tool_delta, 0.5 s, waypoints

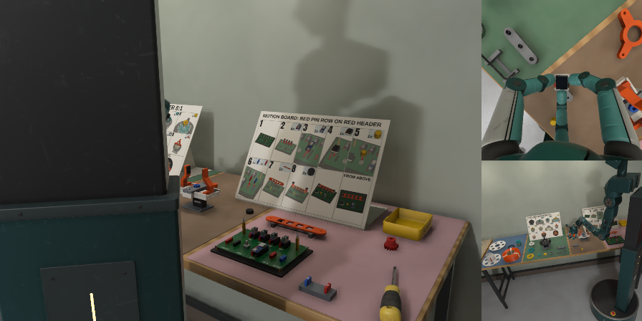R -311 306 1119, -7 93 36, 95 17 -26, 23, tips 0 -21 151, 18 11 150, -15 9 150. Base. Camera 414, 0 24 97, 100 2 0

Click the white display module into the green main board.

R484505493499498522486t501508497i493491496m498499501 B500500500
